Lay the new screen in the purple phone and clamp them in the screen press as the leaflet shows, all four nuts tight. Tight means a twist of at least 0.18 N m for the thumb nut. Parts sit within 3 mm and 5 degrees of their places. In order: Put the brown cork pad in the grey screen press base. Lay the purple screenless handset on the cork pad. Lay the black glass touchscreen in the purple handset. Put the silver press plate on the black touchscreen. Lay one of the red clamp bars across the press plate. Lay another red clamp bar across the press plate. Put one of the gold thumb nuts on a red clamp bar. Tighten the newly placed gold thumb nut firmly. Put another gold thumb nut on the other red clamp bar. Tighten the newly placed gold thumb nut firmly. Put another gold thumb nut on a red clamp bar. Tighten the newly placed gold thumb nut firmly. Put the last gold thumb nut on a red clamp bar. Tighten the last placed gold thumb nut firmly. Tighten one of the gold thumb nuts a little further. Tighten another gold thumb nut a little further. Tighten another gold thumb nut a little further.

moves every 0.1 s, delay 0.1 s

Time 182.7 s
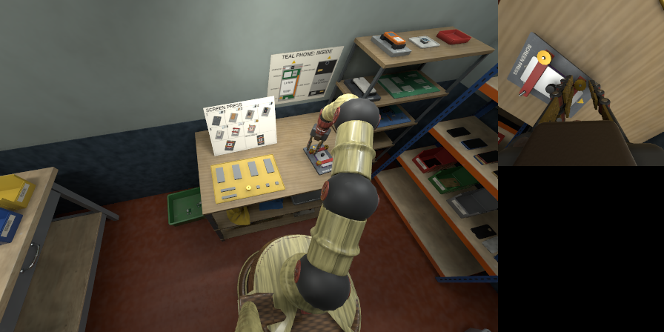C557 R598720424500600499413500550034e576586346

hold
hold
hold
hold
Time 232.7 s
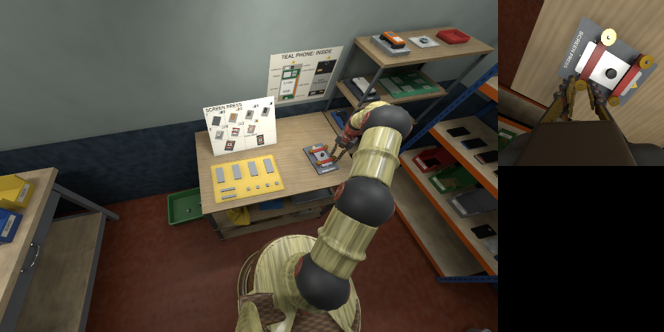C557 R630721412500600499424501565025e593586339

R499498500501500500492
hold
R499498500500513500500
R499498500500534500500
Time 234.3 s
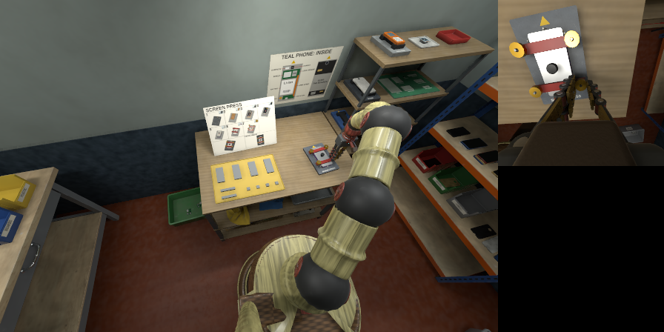C557 R630721412500600498600500509024e593586339

R499498500501561500500
R499498500500560500500
R499498499500560499500
R499498499500560499500
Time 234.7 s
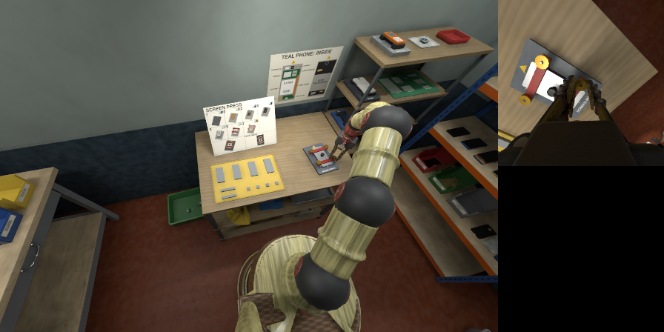C557 R630721411499600499574500433024e593586339

R499498499500560499500
R499498499500560500500
R499498499500560499500
R499498499500560499500
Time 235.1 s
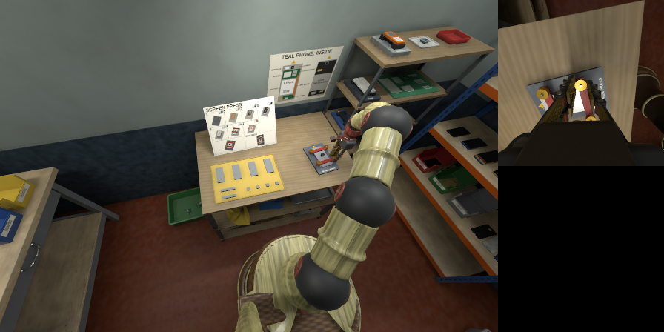C557 R630721411499600499501499400024e593586339

R499498499500560500500
R499498499500560500500
R499498499500559500500
R499498499500559500500
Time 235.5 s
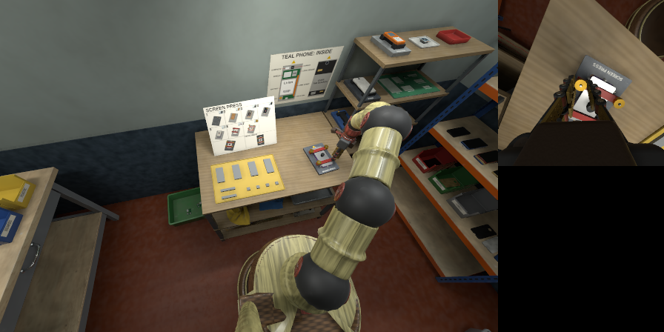C557 R630721411500600499427499432024e593586339

R499498499500560500500
R499498499500560500500
R499498499500547500500
R499498499500525500500
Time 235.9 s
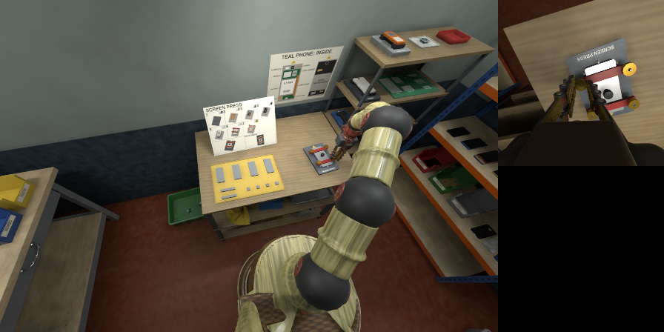C557 R630721411500600499400500506024e593586339

hold
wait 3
R498497499
hold
hold
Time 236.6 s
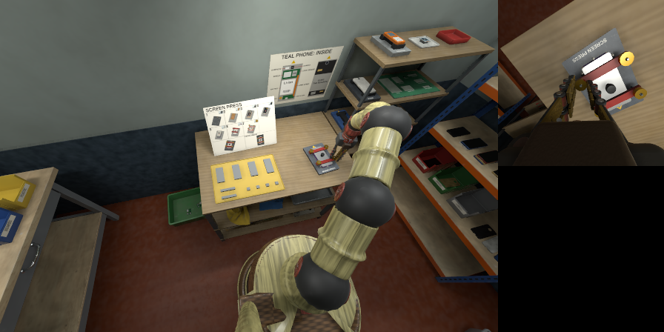C557 R630721411500600499402500518024e593586339

R498497499500500500510
hold
hold
hold
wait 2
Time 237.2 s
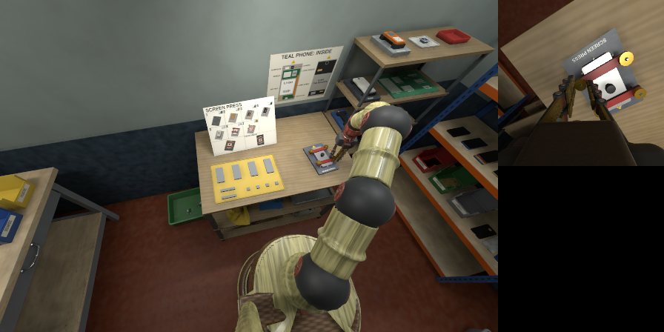C557 R629721411500600499402500518029e593586338

hold
hold
R499498498500488500500
R499498498500466500500
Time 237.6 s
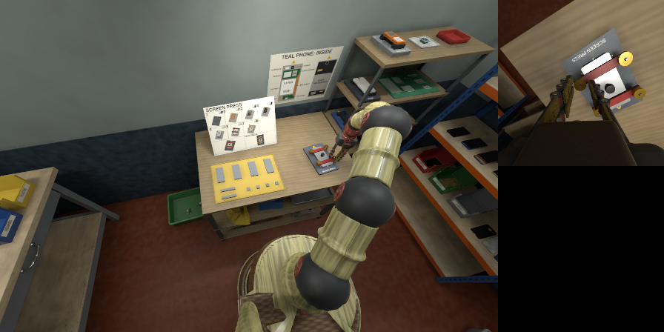C557 R630721411500600499402500518034e593586339

R499498498500448500500
R499498499500441500500
R499498499500441500500
R500498499501441500500
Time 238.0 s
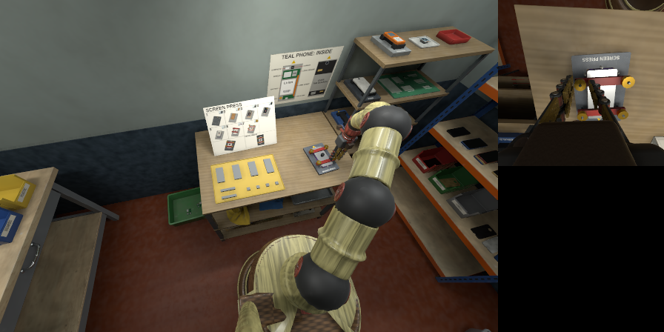C557 R630721411500600499408499460034e593586339

R500498498501441500500
R500498498500440500500
R499498498500440500500
R499498499500440500500
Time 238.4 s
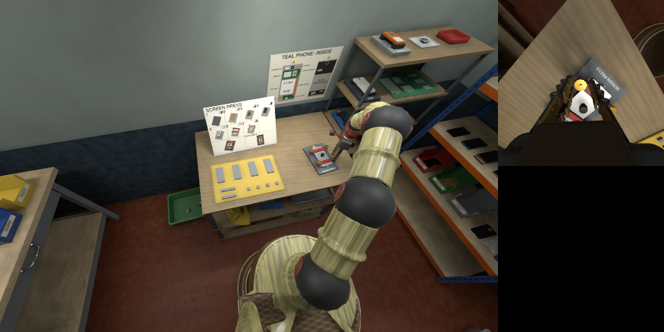C557 R630721411500600499467499406034e593585338

R500498499500441500500
R500497499500441500500
R500498499500441500500
R500498499500440500500
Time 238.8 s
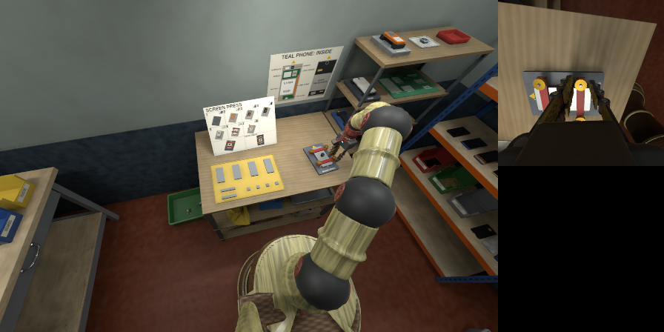C557 R630721411500600499547499411034e593586338

R499498499500440500500
R499498500500441500500
R499498500500441500500
R499498500500440500500
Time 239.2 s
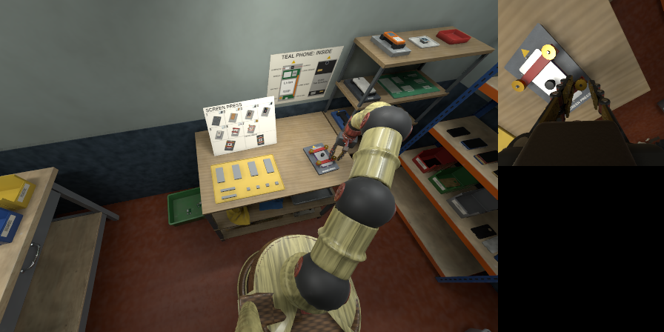C557 R630721411500600499597500474034e593586338

R499497499501440500500
R499498499501441500500
R499498499500441500500
R499498500500441500500
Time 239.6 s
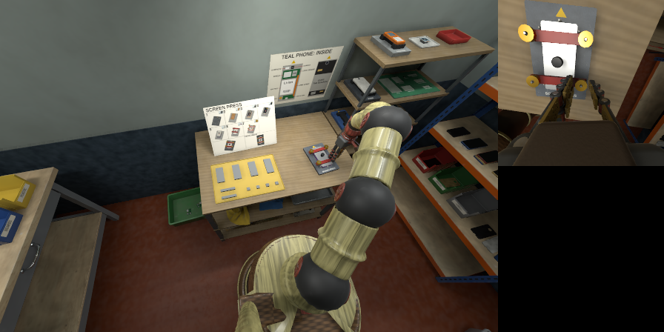C557 R630721411500600499585501553034e593586338

R499498500500440500500
R499498498500440500500
R499498498500440500500
R498498499501441500500
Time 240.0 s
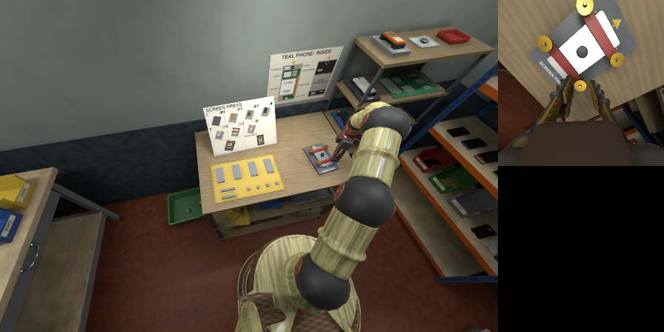C557 R630721412500600498518502598034e593586339

R498498499501441500500
R499498498500441500500
R499497499500453500500
R499498499500474500500
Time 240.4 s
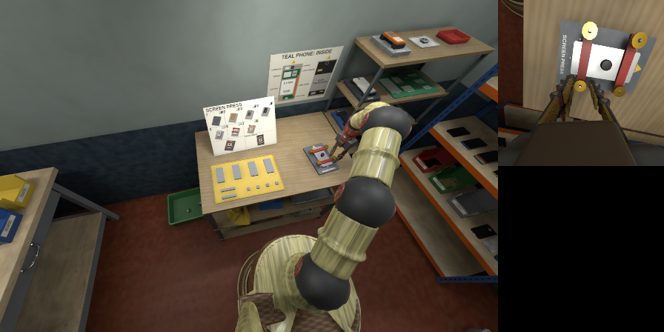C557 R630721412500600499441501581034e593586339

R499498499
Re502500505
hold
hold
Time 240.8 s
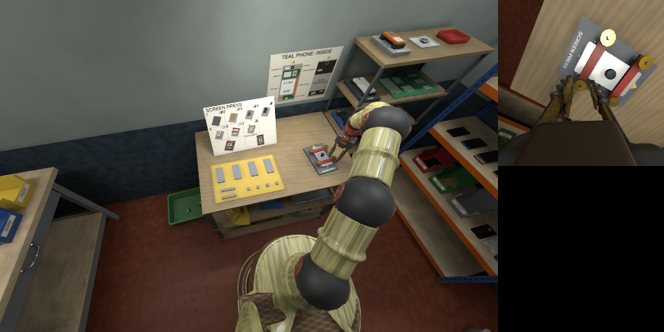C557 R630721412500600499424501565034e593586339

hold
R499497499500500500483
hold
R499498499
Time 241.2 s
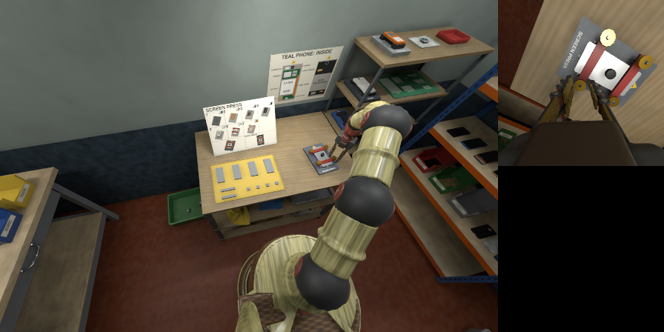C557 R630721412500600499424501565034e593585339

hold
hold
hold
hold
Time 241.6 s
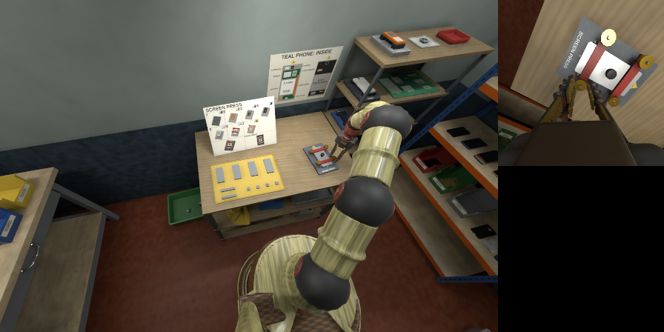C557 R630721412500600498424501565025e593586339

hold
R499498499501504500492
R499498499501523500500
R499498500501544500500
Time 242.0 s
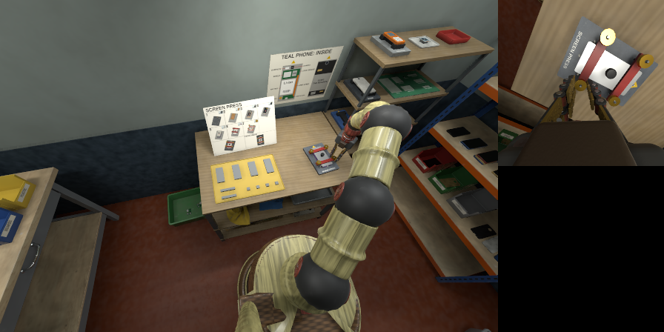C557 R630721412500600499427501568024e593585339

R499498500500557500500
R499498500500560500500
R499498499500560500500
R499498499500560500500
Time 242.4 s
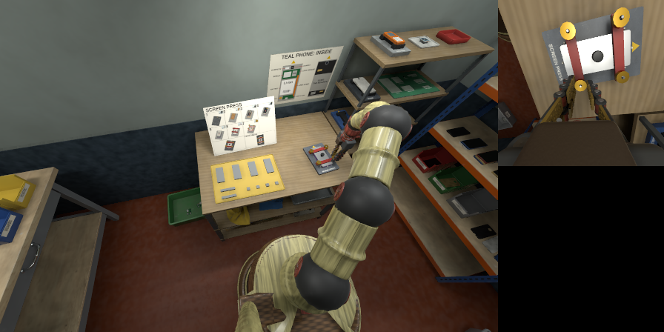C557 R630721412500600499494501600024e593586339

R499498499500560500500
R499498499500559500500
R499498499500559500500
R499498499500560500500
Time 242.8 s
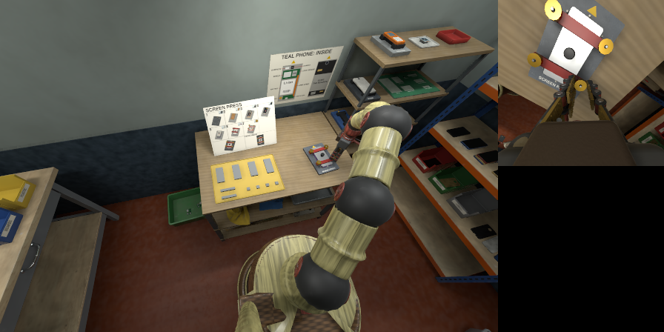C557 R630721412500600499569501572024e593586339

R499498499500560500500
R499498498500560500500
R499498498500559500500
R498498498500559500500
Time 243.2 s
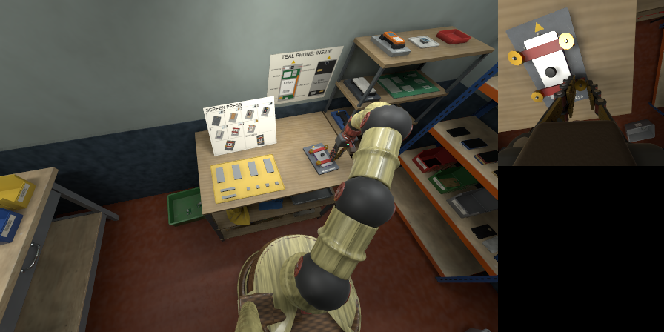C557 R630721411500600499600500498024e593586339

R498498498500560500500
R498498498500560500500
R498498499500560500500
R498498499500559500500
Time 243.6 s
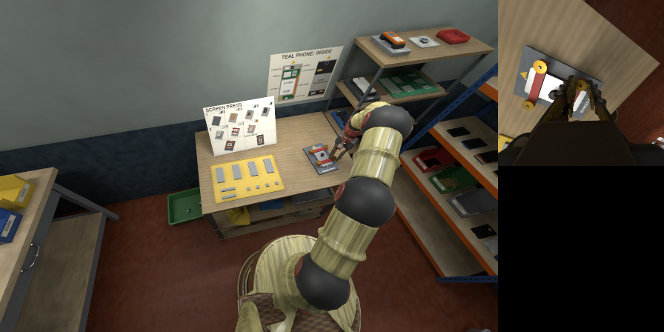C557 R630721411500600499567500425024e593586338

R498498499500559500500
R498498499500559500500
R498498499500560500500
R498498499500560500500
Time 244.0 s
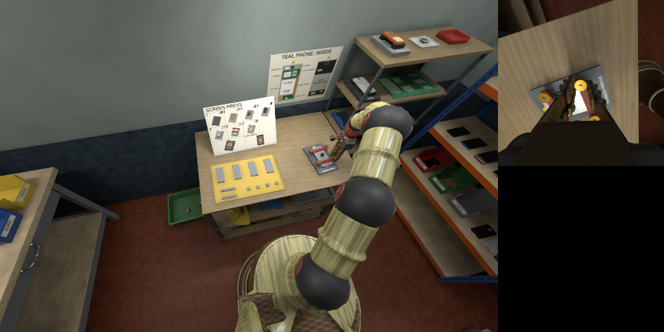C557 R630721411500600499491499400024e593585339

R498498499500560500500
R498498500500560500500
R498498500500559500500
R498498500500559500500
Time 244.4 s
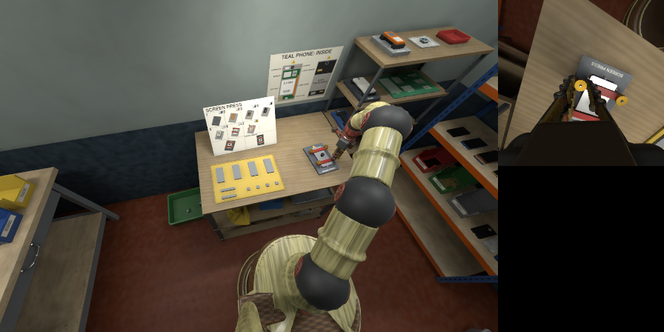C557 R630721411500600499420500439024e593585339

R498498500500559500500
R498498500500556500500
R498498500500537500500
R498498500500516500500
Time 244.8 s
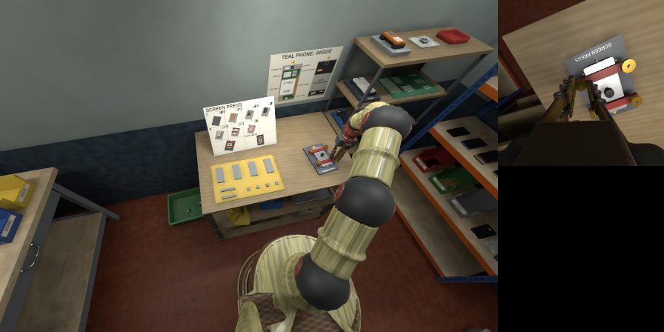C557 R630721411500600499401500513024e593586339

hold
hold
R498498499500499500510
hold
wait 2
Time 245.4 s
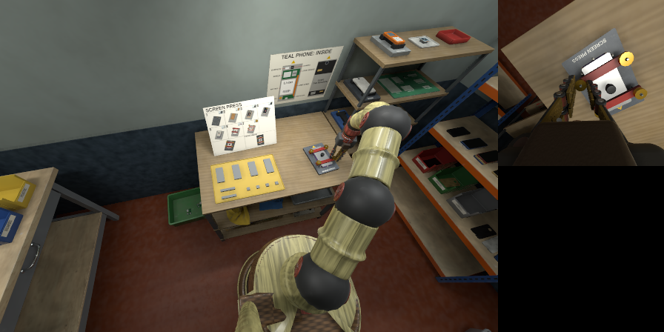C557 R629721411500600499402500519024e592586339

R499498499
hold
R500498499501496500500
R500498498501477500500
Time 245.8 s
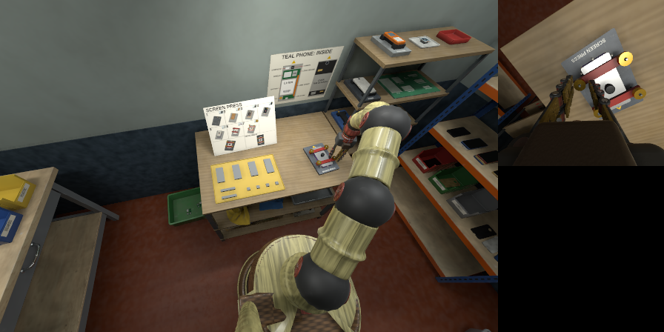C557 R630721411500600499402500519034e593586339

R499498498500456500500
R499498498500443500500
R499498499500441500500
R500498498500441500500
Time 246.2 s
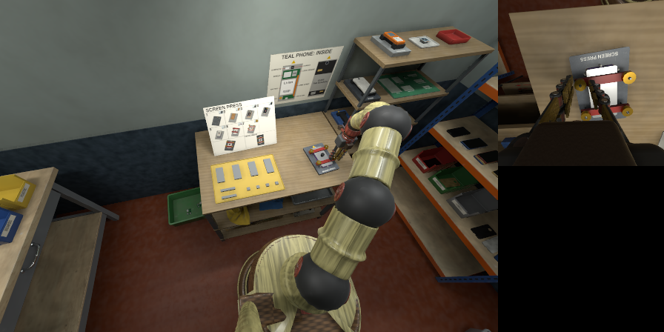C557 R630721411500600499405500470034e593586339

R500498498500440500500
R499498498500440500500
R499498499500440500500
R499498499500441500500
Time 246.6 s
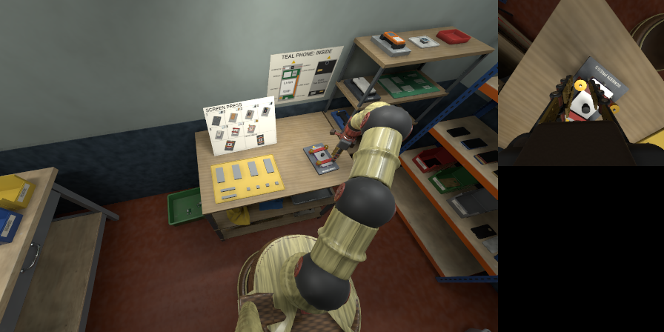C557 R630721411500600499458499409034e593586338

R500498499500441500500
R500498499500440500500
R500498499500440500500
R499498499500440500500
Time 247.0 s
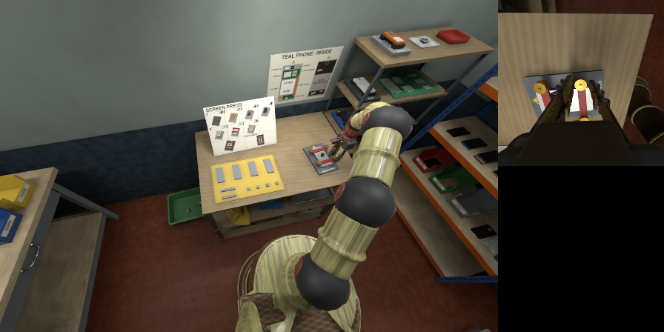C557 R630721411500600499538499407034e593586338

R499497499500441500500
R499497499500441500500
R500498500500441500500
R500498500501440500500
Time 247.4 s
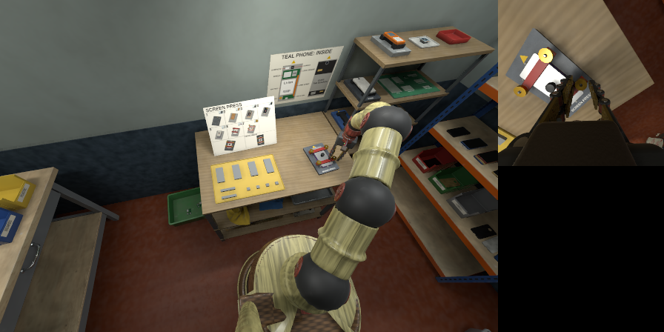C557 R630721411499600499593500464034e593586338

R499498500501440500500
R499498499500440500500
R499498499500441499500
R499498499500441499500
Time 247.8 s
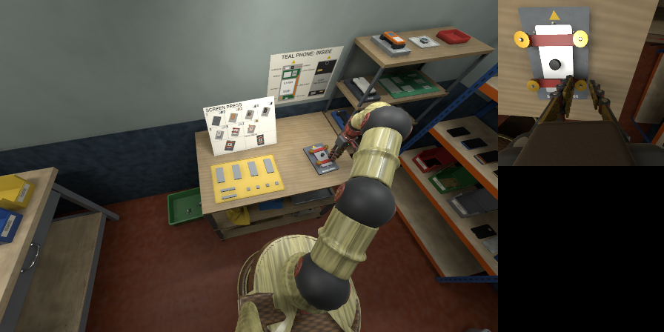C557 R630721411499600499589501545034e593586339

R499498499500440500500
R499498499500440500500
R499498499500440500500
R498498499500441500500
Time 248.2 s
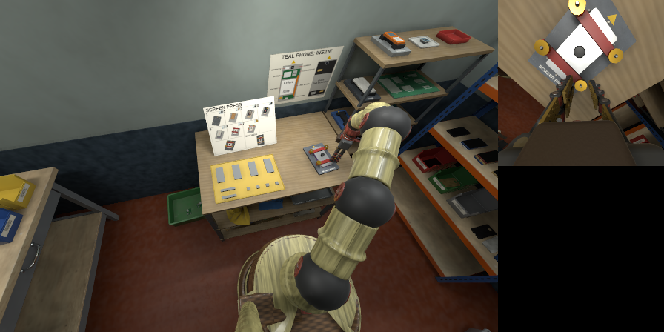C557 R630721412500600499528501596034e593586339

R498498499500441500500
R499498499501440500500
R499498498500444500500
R499498498500463500500
